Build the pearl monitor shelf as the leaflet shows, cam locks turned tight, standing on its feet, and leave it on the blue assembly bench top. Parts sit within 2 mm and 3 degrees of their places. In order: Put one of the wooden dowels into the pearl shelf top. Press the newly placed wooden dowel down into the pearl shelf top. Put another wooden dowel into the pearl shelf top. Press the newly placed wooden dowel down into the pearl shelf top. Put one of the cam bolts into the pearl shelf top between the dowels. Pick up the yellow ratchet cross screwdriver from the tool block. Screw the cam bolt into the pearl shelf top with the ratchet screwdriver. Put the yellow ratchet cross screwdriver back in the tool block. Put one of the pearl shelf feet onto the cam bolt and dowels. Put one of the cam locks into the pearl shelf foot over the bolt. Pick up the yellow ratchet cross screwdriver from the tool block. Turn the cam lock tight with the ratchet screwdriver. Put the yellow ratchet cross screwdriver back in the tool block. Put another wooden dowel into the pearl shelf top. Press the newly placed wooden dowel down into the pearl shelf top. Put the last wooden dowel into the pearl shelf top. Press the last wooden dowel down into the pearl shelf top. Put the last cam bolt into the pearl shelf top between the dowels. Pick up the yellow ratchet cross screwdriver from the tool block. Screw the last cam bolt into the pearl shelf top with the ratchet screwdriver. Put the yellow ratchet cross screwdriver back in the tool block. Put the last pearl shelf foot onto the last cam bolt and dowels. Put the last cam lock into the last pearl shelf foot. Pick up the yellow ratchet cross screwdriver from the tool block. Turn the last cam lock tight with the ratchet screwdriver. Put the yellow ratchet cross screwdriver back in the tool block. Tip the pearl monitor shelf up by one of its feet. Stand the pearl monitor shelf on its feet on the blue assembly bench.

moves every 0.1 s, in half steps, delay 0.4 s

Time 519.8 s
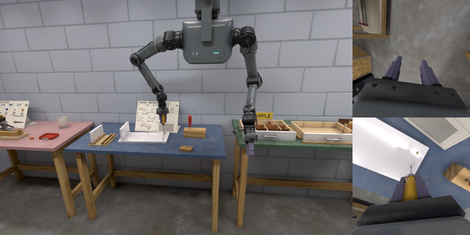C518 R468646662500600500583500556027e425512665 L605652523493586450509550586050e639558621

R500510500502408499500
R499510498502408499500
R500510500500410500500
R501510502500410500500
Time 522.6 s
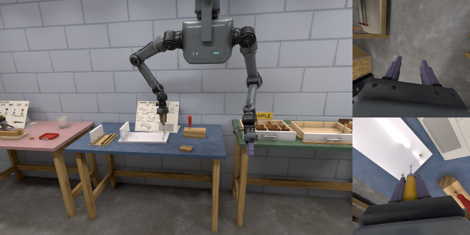C518 R468645662500600500573500568027e424512664 L605652523493586450509550586050e639558621

R504510499498568501500
R503512497498570501500
R501514496499562498500
R501512496499534498500
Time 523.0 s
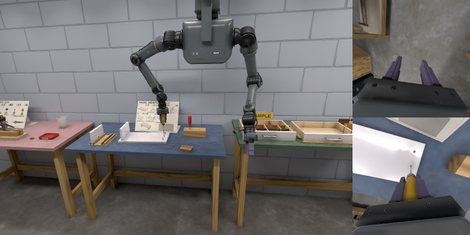C518 R468646662500600501597500525027e426512666 L605652523493586450509550586050e639558621

hold
R503512497498502501500
hold
hold
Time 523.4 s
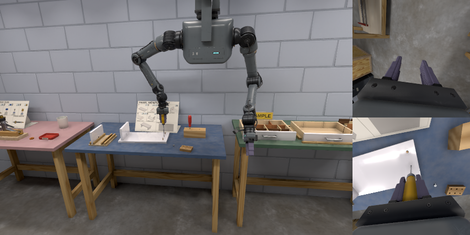C518 R468645662500600501598500479027e427511669 L605653523493586450509550586050e639558621

R503486495e482492480
R503456495e460476458
R499422498e447456441
R499402502e446448433
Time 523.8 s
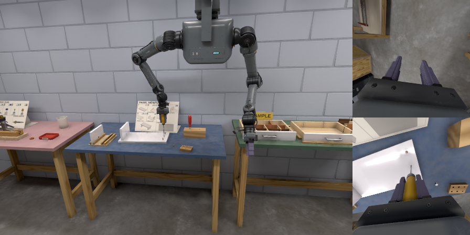C518 R468645662500600500597500477027e428511670 L605653523493586450509550586050e639558621

R501392502e450444429
R506392507502500499500e463448440
R527412536511498497500e480464468
R556442567523496493500e496494495
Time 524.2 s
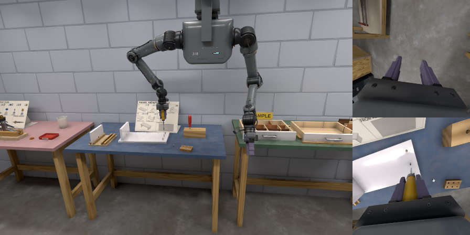C518 R468633662500600500597500477027e420506661 L606652523493586450509550586050e640558622

R577472583531496491500
R584492585534494488500
R592498585536490487500
R594498583533486486500
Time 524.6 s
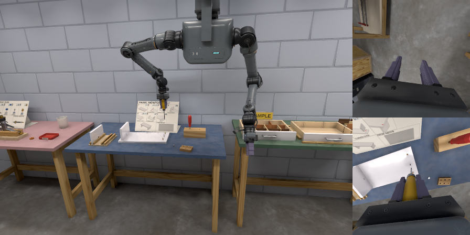C518 R472612667502600506597499478027e412495649 L605652523493586450509550586050e639558621

R598496577533480484500
R601492574530474483500
R603488565527464479500
R602484555524454476500
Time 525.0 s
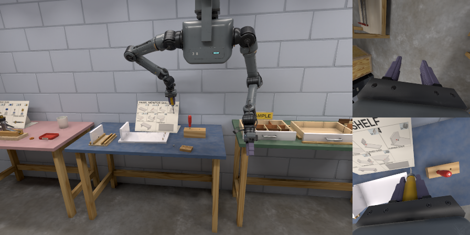C518 R491610685509595531598496483027e416502655 L605652523493586450509550586050e639558621

R592484535518446476500
R580484518508440477500
R563490496497438476500
R551500476487438479500
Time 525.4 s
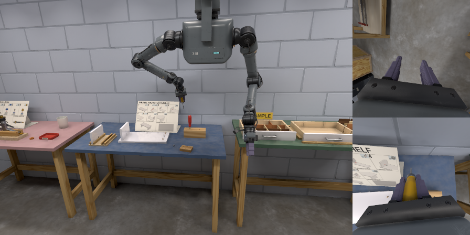C518 R514609700512584553599483504027e427516665 L606652523493586450509550586050e639558621

R539508457479438479500
R535514444473440481500
R532516432470444482500e561576411
R533518423465446481500e564564408
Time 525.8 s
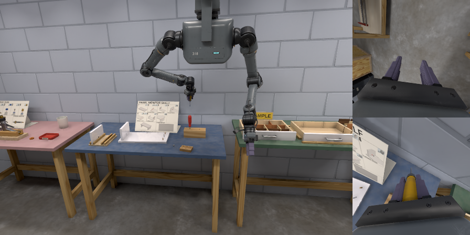C518 R530606702501582558582467546027e441533666 L606652523493586450509550586050e639558621

R536518412461448480500e568554400
R540518409459452481500
R538538418464460484500
R533562436471470488500
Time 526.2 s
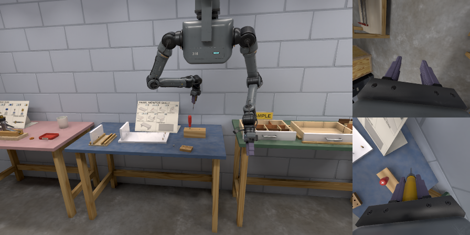C518 R537609688492593536548472583027e454555645 L606652523493586450510550586050e639558621

R516580464485484492500
R505586488
R499572498
R501546502
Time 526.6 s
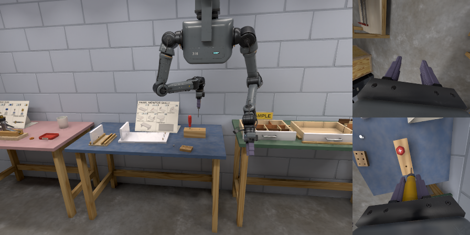C518 R546617670498600505514495599027e469565622 L606652523493586450510550586050e639558621

R501522502
R499506502500500500500
hold
hold
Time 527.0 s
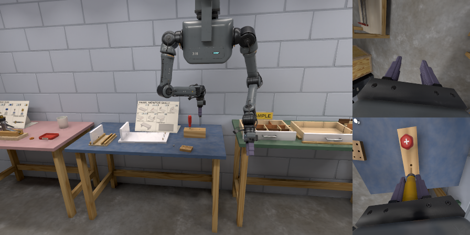C518 R547633666500600501510499600027e478566610 L606652523493586450509550586050e639558621

R498510501
R496522501498500501500
R498526501
R500524500
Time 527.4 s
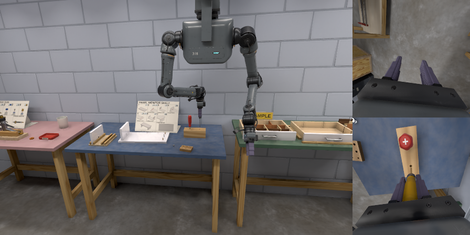C518 R547635667500600501510499600027e480566609 L606652523493586450509550586050e639558621

R500520500
R499516498
R500510500
hold
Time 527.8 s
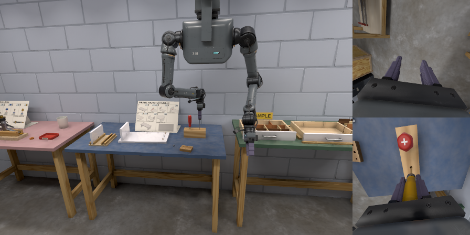C518 R546640667500600500510500600027e482566608 L606652523493586450510550586050e639558621

hold
R500498500
R500502500
R500516500
